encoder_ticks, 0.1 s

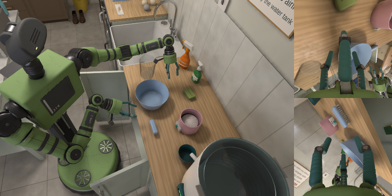R joints 40 -8 -90 106 -14 -87 -25, 371 221 1019, 74 43 -52, -43 -30 -85, 67. L joints 22 59 19 62 -112 99 -148, 440 591 1036, 37 -27 -89, 79 -41 45, 67. Torso joints 841. Camera 684 -251 1969, -25 52 -82, 87 49 4
2499,1960,1024,3255,1893,1054,1758,67,2293,2724,2270,2748,772,3170,360,67,841

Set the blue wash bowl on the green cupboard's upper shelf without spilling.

2499,1961,1024,3256,1892,1055,1759,67,2274,2719,2278,2765,775,3173,366,67,841
